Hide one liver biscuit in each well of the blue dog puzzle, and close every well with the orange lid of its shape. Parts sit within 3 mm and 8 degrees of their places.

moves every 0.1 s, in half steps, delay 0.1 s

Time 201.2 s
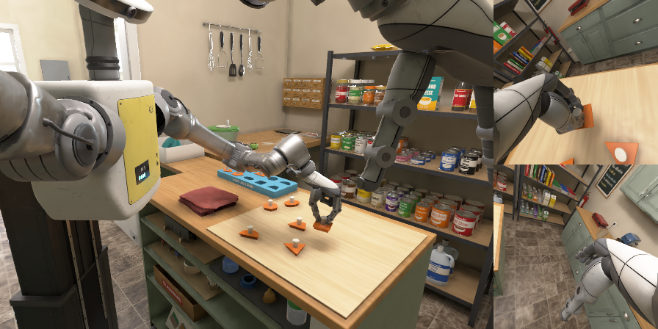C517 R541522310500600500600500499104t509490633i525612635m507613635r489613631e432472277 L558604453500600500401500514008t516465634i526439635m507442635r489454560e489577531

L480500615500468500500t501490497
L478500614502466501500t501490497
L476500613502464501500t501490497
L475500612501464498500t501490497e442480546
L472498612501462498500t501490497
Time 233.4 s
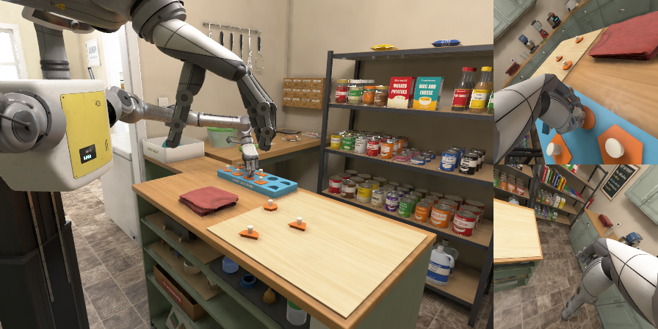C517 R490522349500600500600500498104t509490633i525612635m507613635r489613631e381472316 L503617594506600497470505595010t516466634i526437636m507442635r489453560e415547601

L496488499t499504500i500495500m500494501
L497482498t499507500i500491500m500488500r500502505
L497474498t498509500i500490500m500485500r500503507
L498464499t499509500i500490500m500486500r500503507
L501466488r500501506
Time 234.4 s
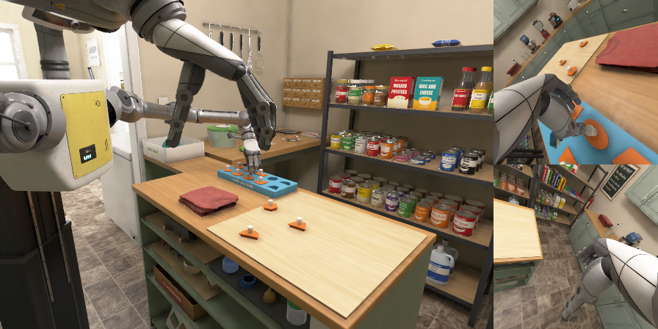C517 R490522349500600500600500498104t509490633i525612635m507613635r489613631e381472316 L505609587506600497469505595039t514477634i526422636m507422636r489456571e414544602

L528492395500490500500
L529494394500488503500
L528498395500488503500
L529498396500488500500
L528498398500486500500
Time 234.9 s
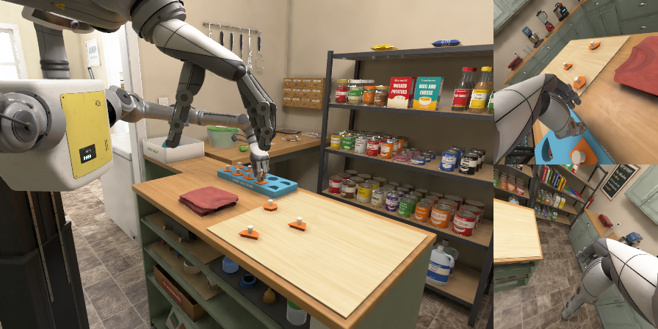C517 R490522349500600500600500498104t509490633i525612635m507613635r489613631e381472316 L514608558503600499460502592038t514476634i526422636m507422636r489457571e420546599

L526498404500486503500
L523496411500488503500
L520498422500490500500
L518500433500490500500e534512476
L515500441500492500500
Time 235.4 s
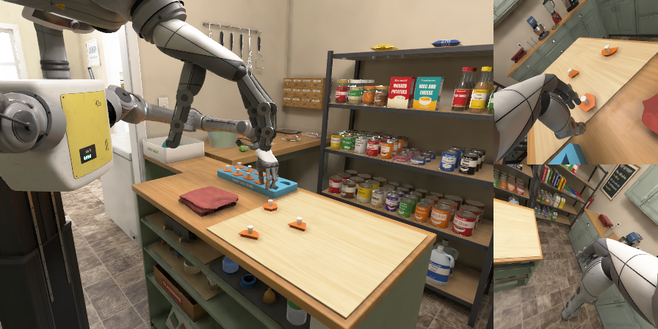C517 R490522349500600500600500498104t509490633i525612635m507613635r489613631e381472316 L520608534500600500450500586038t514476634i526422636m507422636r489457571e430551593

L513500450
L509504459500498500500
L506508472500498500500
L503512487
L500510497
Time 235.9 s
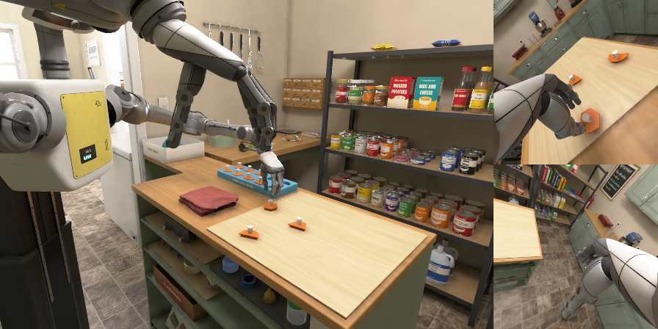C517 R490522349500600500600500498104t509490633i525612635m507613635r489613631e381472316 L524609522499600500446499584038t514476634i526422636m507422636r489457571e436554587

L496506502
hold
hold
hold
hold
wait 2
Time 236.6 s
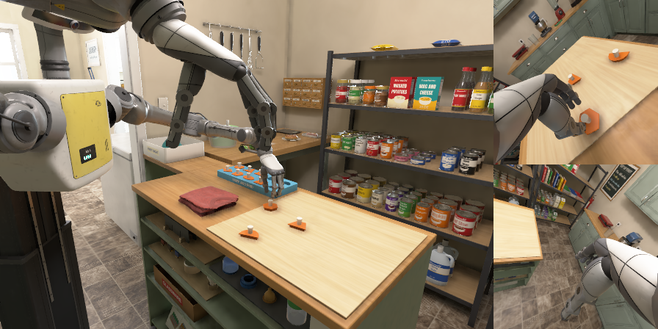C517 R490522349500600500600500498104t509490633i525612635m507613635r489613631e381472316 L524611521500600500446500584038t514476634i526422636m507422636r489457571e436555587

L498498503
hold
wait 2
L500520500498500499500t501496500i500504500m500504500
L499542502t501495500i500506500m500506500
L499548502t501495500i500506500
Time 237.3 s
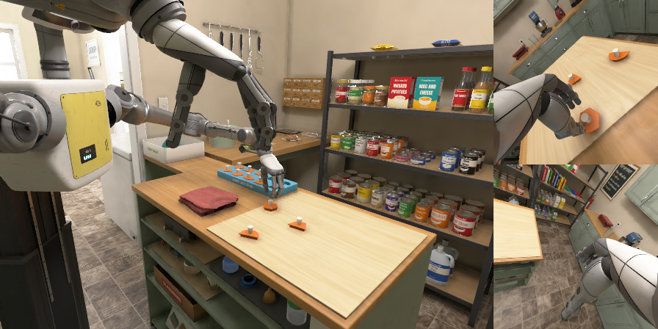C517 R490522349500600500600500498104t509490633i525612635m507613635r489613631e381472316 L524612522500600500446500584037t514475634i526423636m507423636r489457571e436556587

L499538502t501496500i500506500m500506500
L498524499t501496500i500506500m500506500
L497510500t501496500i500506500m500506500
Lt501496500i499506500m500506500
Lt501496500i499506500m500506500
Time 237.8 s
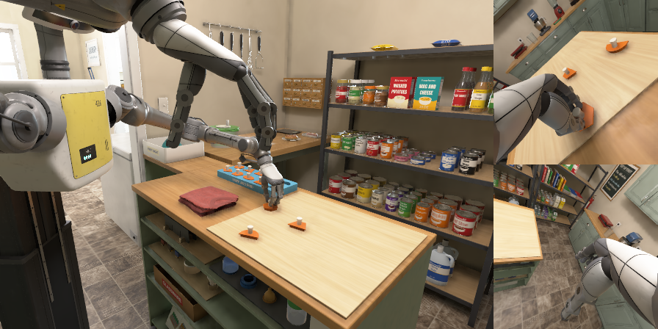C517 R490522349500600500600500498104t509490633i525612635m507613635r489613631e381472316 L524621522500600500446500584019t515468634i526433636m507433636r489457571e436560585

Lt501496500i500506500m500506500
Lt501496500i500506499m500506499
Lt500499500i500502499m500501499
Lt501494498i499503498m500502498
Lt501489497i499504498m500503498r500500497
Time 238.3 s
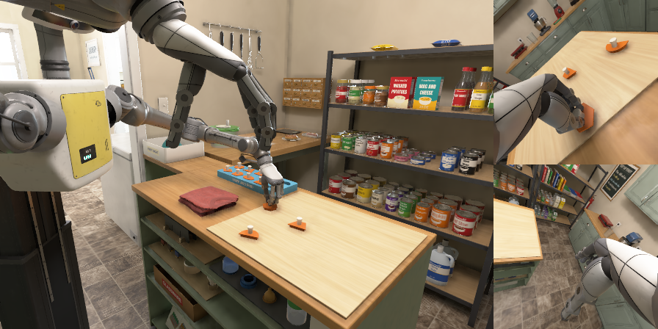C517 R490522349500600500600500498104t509490633i525612635m507613635r489613631e381472316 L524621522500600500446500584011t516466635i526439636m507440636r489457571e435560585

Lt501487496i499506498m499505498
L497496500t501489497r500500497
L497480500t501489497i498507498m499506498r500500497
L498462503500498500500t501490497m500505498r500500497
L499442514500486500500t501490497r500500497
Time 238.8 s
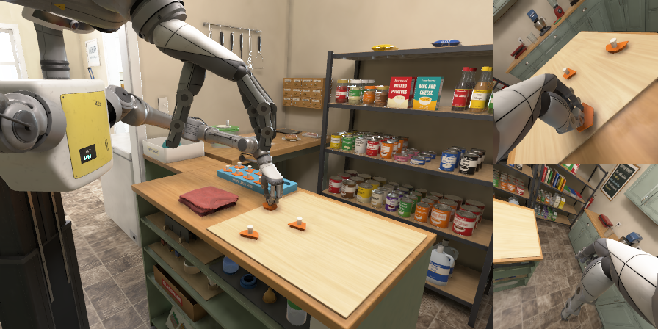C517 R490522349500600500600500498104t509490633i525612635m507613635r489613631e381472316 L524620522500600500446500584008t516463634i526439635m506440635r489456567e435559586

L501430531498474499500t501489497r500499497
L504436561498466499500t501489497r500499497
L507454586500464500500t500489497r500499497
L511474601500462500500t500489497m500504498
L510490606498462499500t500489497r500499498
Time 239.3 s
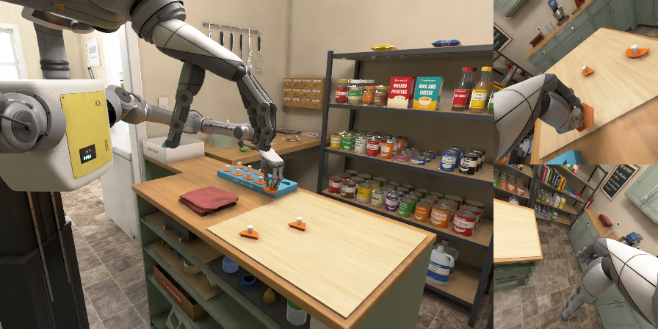C517 R490522349500600500600500498104t509490633i525612635m507613635r489613631e381472316 L525605533501600500428501570008t516464634i526439636m506440635r489455562e430552592

L508498607498462499500t500489497
L508498607501462498500t500489497r500498499
L510498606501460498500t500489497
L509498603501460498500t500489497e480486513
L507498596501460498500t500489497e486492509
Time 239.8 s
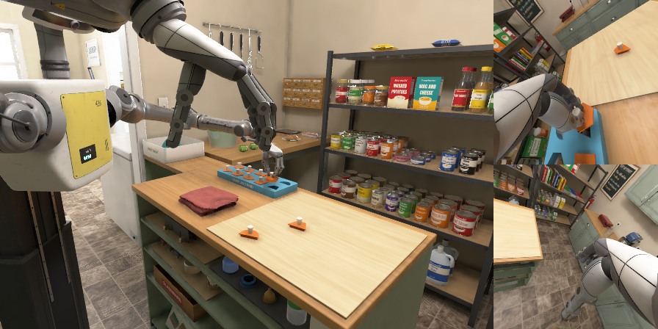C517 R490522349500600500600500498104t509490633i525612635m507613635r489613631e381472316 L529604561502600499409502541008t516464634i526439636m507440635r489453560e421548598

L506498590501462498500t500489497
L506502580501462498500t500489497
L507504573501462498500t500489497
L504510561501462498500t500489497
L502516550501462498500t500489497
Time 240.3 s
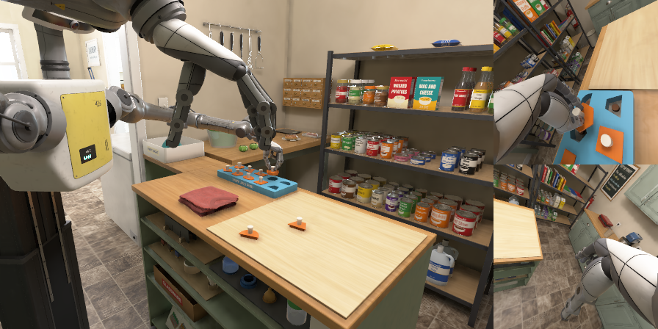C517 R490522349500600500600500498104t509490633i525612635m507613635r489613631e381472316 L532605584503600499400503507008t516463634i526439636m507440635r489453560e418548600

L502522534501464498500t500489497
L501524521503468500500t500489497
L500522510503478500500t500489497
L499518502t499489497
L497510498t499489497
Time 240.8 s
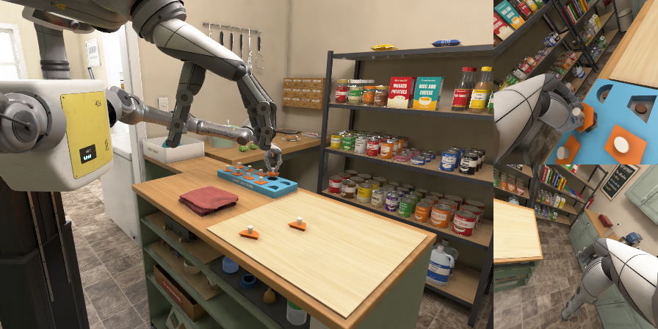C517 R490522349500600500600500498104t509490633i525612635m507613635r489613631e381472316 L533610593503600500403503478008t516463634i526439636m507440635r489453560e418554598

Lt499489497
Lt499489497
Lt499489497
Lt499489497
Lt499489497
Lt499489497
L500498497t499489497m500504499
Lt499489497
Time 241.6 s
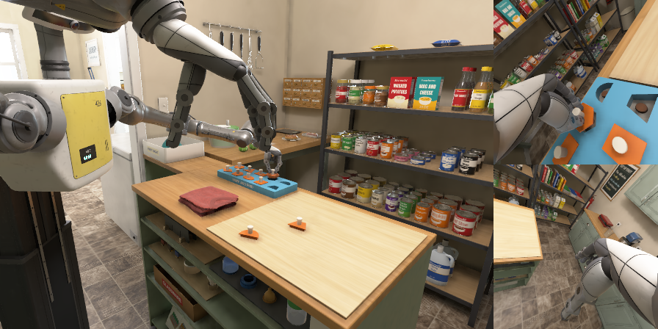C517 R490522349500600500600500498104t509490633i525612635m507613635r489613631e381472316 L533612593503600501403503477008t516463634i526439636m507440635r489453560e418555598

Lt499489496
Lt499489496m500504498
Lt499490497
L496498499504502501500t499490497
L496502499511504499500t499490497
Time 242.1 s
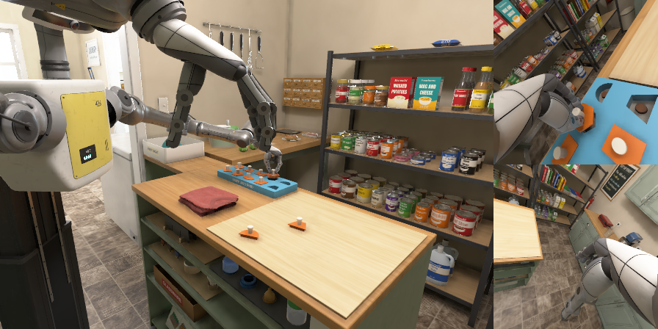C517 R490522349500600500600500498104t509490633i525612635m507613635r489613631e381472316 L533612593503600501403503477008t516463634i526439636m507440636r489453560e418555598

L497504498513504500500t499489497
L497506498t499489497
L498506499t499489497
L497510500501500498500t499489497
L497512500t499489497
